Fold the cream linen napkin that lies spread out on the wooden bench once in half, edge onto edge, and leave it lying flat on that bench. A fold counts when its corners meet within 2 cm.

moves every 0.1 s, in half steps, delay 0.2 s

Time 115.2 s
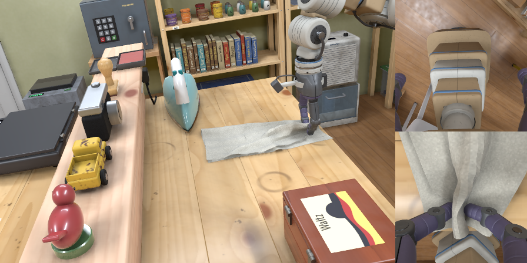C528 R553615453500600500493500600007t500487644i500511644e557528504 L622603428500600500428500570126t500575646i500426647e663526395

Ri500502501
Rt500497501i500502501
Rt500495501i500504501
Rt500494502i500505502
R503500500501500501500t500494501i500506501
Rt500494501i500505501
Rt500492501i500508501
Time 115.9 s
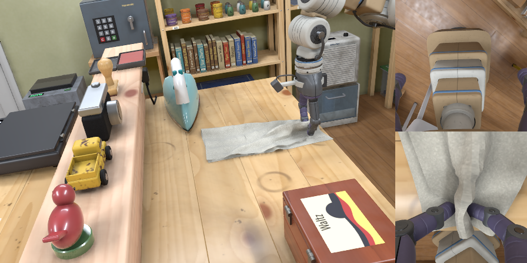C528 R553615453500600500493500600014t500485645i500515646e557528505 L622603428500600500428500570126t500575646i500426647e663526395

Rt500492501i500508501
R503500503t500490501i500510501
Rt500491501i500509501
Rt500491501i500510501
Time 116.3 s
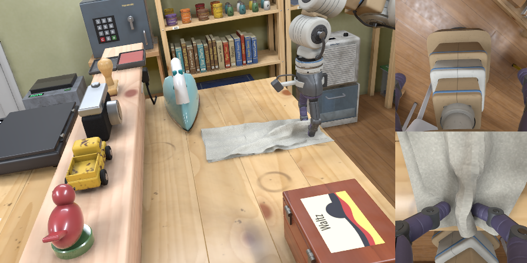C528 R553615453500600500493500600025t500479645i500520646e557528504 L622603428500600500428500570126t500575646i500426647e663526395

Rt500493501i500509501
Rt500492501i500510501
Ri500509501
R503502503t500492500i500510500
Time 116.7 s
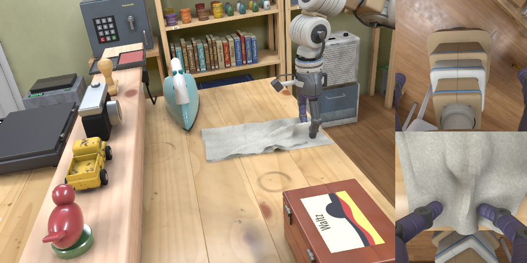C528 R553614453500600500493500600042t500470646i500528646e557528504 L622603428500600500428500570126t500575646i500426647e663526395

hold
Rt500493500i500509500
Rt500498500i500503500
Rt500508499i500489499
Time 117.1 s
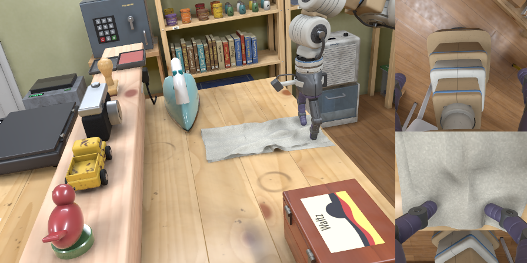C528 R553614453500600500493500600057t500463646i500536646e557528505 L622603428500600500428500570126t500575646i500426647e663526395

Rt500519496i500473494
Rt500529492i500460487
Rt500524493i500468488
Rt500512497i500485495
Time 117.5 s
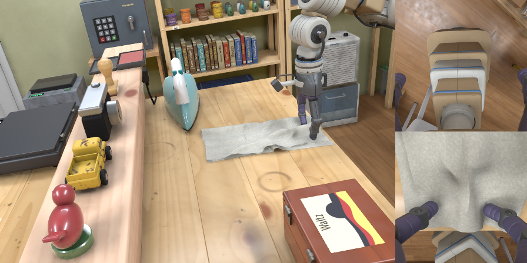C528 R553615453500600500493500600042t500469645i500528645e557528505 L622603428500600500428500570126t500575646i500426647e663526395

R504496502t500497502i500503503
Rt500484505i500520508
Rt500476505i500531508
Rt500479504i500529506
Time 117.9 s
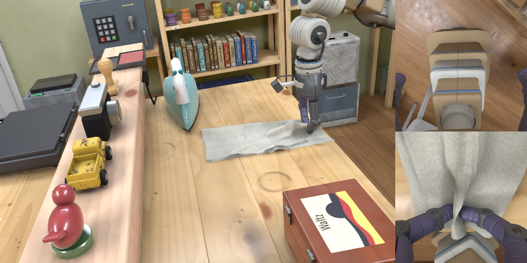C528 R553615453500600501493499600001t500487641i500505638e557528505 L622603428500600500428500570126t500575646i500426647e663526395

Rt500484502
Rt500490501i500511501
Rt500493501i500508501
Rt500492500i500510500
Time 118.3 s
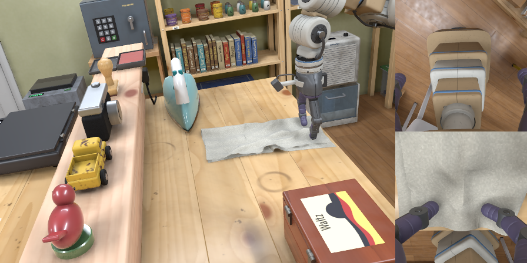C528 R553615453500600500493500600049t500466646i500531646e557528505 L622603428500600500428500570126t500575646i500426647e663526395

Ri500510501
Rt500493500i500510501
hold
Rt500496500i500510500
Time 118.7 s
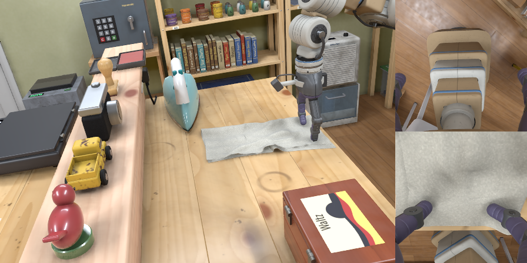C528 R553615453500600500493500600065t500457646i500539646e557528505 L622603428500600500428500570126t500575646i500426647e663526395

Rt500498500
Rt500496500i500511500
R503500503i500509500
Rt500494500i500511500
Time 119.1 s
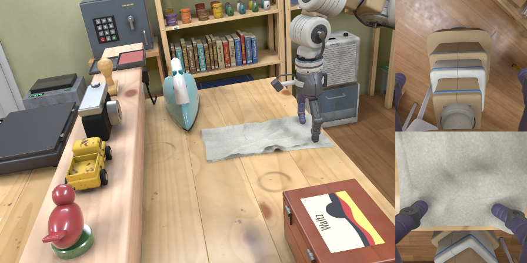C528 R553615453500600501493499600075t500453646i500544646e557528504 L622603428500600500428500570126t500575646i500426647e663526395

R503500503i500509499
Rt500493499i500511499
R503492503
R503480503t500495499i500507499
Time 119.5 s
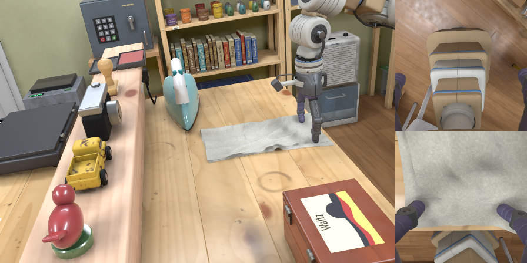C528 R553615453500600501493499600084t500450646i500550647e557528505 L622603428500600500428500570126t500575646i500426647e663526395

R504468504t500499500i500498500
R503462509t500503501i500494501
R502464517i500493501
R502472523
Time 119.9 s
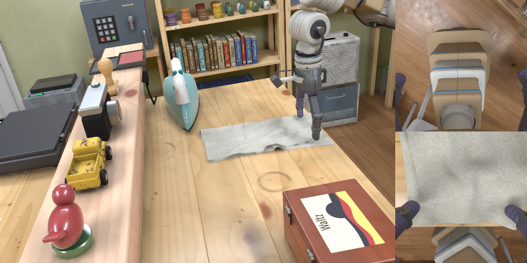C528 R553611454500600500493500600099t500444645i500559646e558526506 L622603428500600500428500570126t500575646i500426647e663526395

R501484516
R503494506
hold
hold
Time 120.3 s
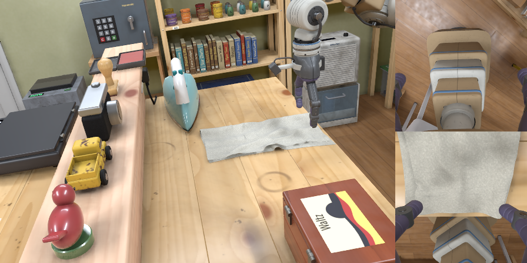C528 R553606458500600500493500600089t500447646i500553646e559523510 L622603428500600500428500570126t500575646i500426647e663526395

R504498507t500502500i500495500
R504500513
R504500521497502500500t500502500i500495500
R505502528496502498500t500503500i500497500
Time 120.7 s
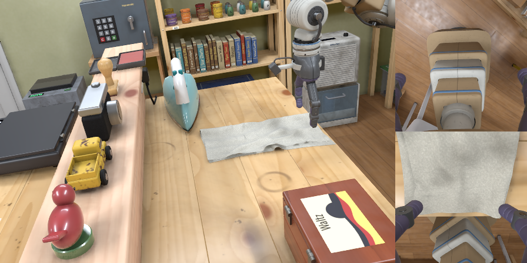C528 R553606458500600501493499600088t500447646i500552647e559523510 L622603428500600500428500570126t500575646i500426647e663526395

R505508528496500498500t500503500
R504514524t500503500
R504516513t500501500i500496500
R504516504t500508500i500485499
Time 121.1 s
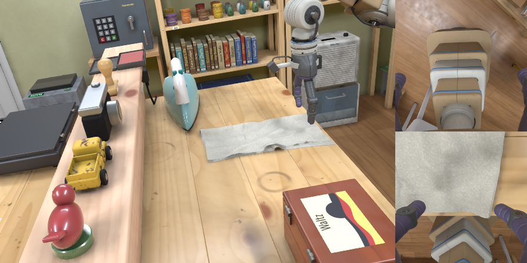C528 R553607463500600498494502600080t500450646i500547646e558525517 L622603428500600500428500570126t500575646i500426647e663526395

R504516502t500502500i500495500
R503514500i500504500
R503510494
R503504492
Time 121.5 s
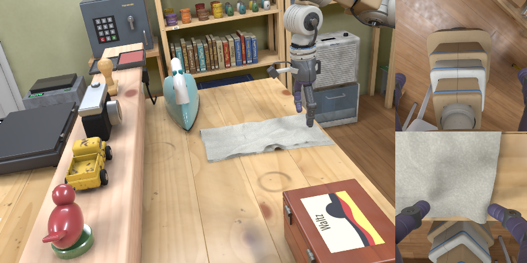C528 R554612465501600498494502600065t500456646i500538646e556527519 L622603428500600500428500570126t500575646i500426647e663526395

R505498487t500499500
R506496483
R505498482
R503498483
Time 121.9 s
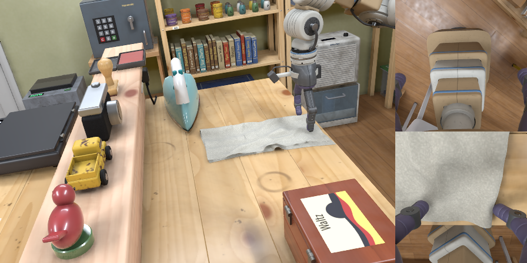C528 R554613463501600498494502600075t500454646i500546646e556527517 L622603428500600500428500570126t500575646i500426647e663526395

R505496485
R505496487
hold
hold
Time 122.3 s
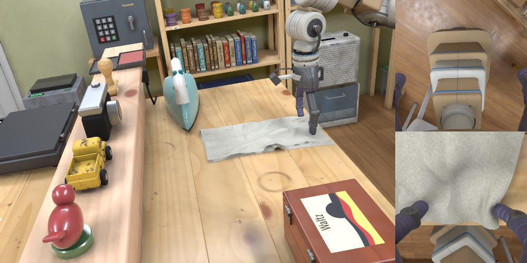C528 R554614460501600498494502600076t500454646i500546646e557527513 L622603428500600500428500570126t500575646i500426647e663526395

hold
R504500499501500501500
R503502497504500502500t500498500i500502500
R504504499
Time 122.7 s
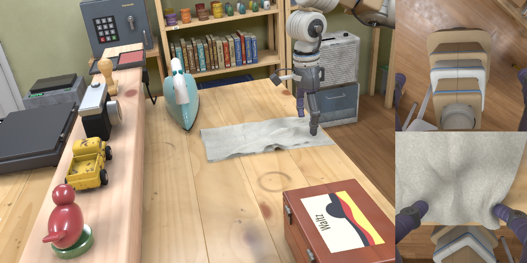C528 R554613459501600498494502600076t500454646i500546646e557527512 L622603428500600500428500570126t500575646i500426647e663526395

Rt500496500i500504500
R503500503
R501500504t500496500i500506500
R503498506t500497500
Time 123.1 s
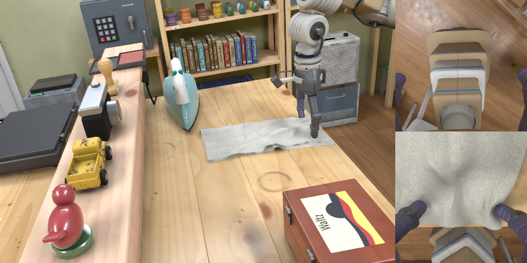C528 R554615458500600500494500600080t500451646i500548646e557527510 L622603428500600500428500570126t500575646i500426647e663526395

R503498506t500496500i500507501
R503498506t500496500i500507500
R503498506t500496500i500508500
R503500506t500496500i500508500
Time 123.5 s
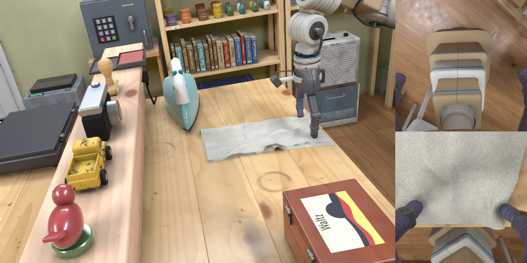C528 R554615459500600500494500600091t500446646i500554647e557527511 L622603428500600500428500570126t500575646i500426647e663526395

R503498506t500495500i500508500
R503490506t500495500i500507500
R503480503t500496499i500502499
R504468502t500499500i500497500
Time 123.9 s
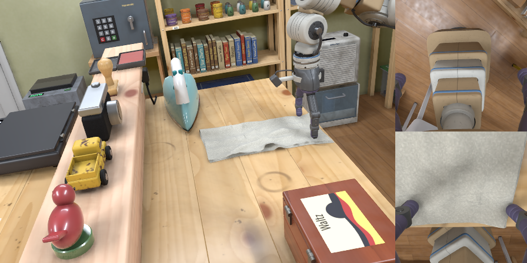C528 R554615461500600500494500600105t500441646i500563647e557527512 L622603428500600500428500570126t500575646i500426647e663526395

R503460500i500496500
R503462500
R503470500
R503482500
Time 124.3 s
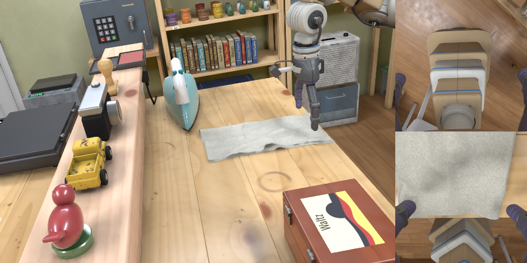C528 R554608461500600499494501600106t500439646i500561647e558524514 L622603428500600500428500570126t500575646i500426647e663526395

hold
hold
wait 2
R493496496500510500500t500502500i500497500
R483496488497524500500t500506501i500488502
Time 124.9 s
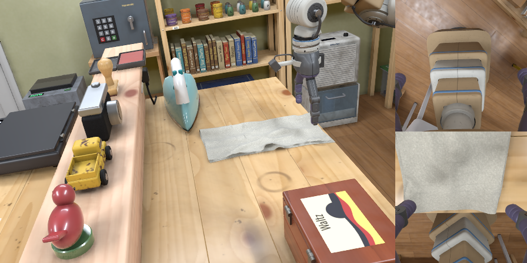C528 R554605461500600500494500600105t500439646i500561647e560522514 L622603428500600500428500570126t500575646i500426647e663526395

R476496484493538498500t500502500i500498500
R471496484490550498500t500508501i500487501
R472496485487554498500t500498499i500504499
R475496485487556498500t500498499
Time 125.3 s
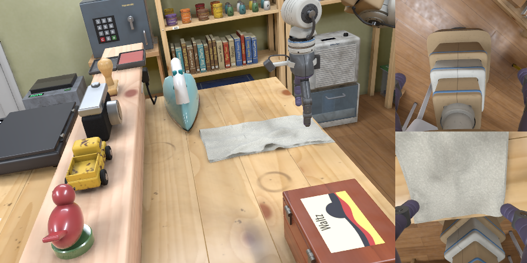C528 R550605459501600497510502599095t500443647i500554648e559523513 L622603428500600500428500570126t500575646i500426647e663526395

R478496485487556495500t500496499
R478496485489554494500
R478496488489554494500
R478496488490554493500
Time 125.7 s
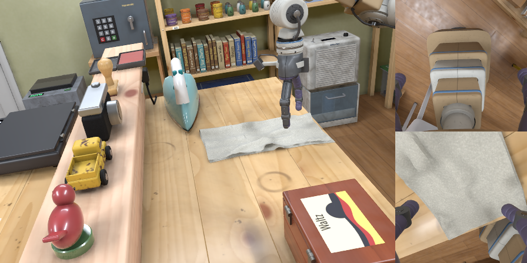C528 R544605455500599488550510586098t500442646i500557647e557526516 L622603428500600500428500570126t500575646i500426647e663526395

R478496485492554491500
R476496484493556490500
R475496482496556490500
R474496484499554490500
